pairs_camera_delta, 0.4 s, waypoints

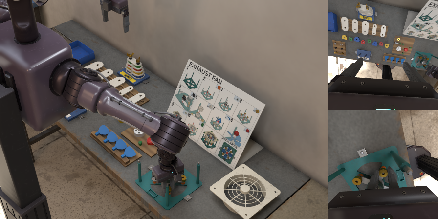R 15 296 1821, 1 76 65, -88 31 -35, 22. L -194 -342 1911, 1 76 65, 73 44 -52, 110. Base. Camera 1452, -1 -76 -65

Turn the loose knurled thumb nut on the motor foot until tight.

R: position x=+0 y=+0 z=+0 rotation rx=+0.2 ry=+15.7 rz=+13.6 grip=-22 | L: position x=+0 y=+0 z=+0 | base forward=+0 left=+0 turn_left=+0.0
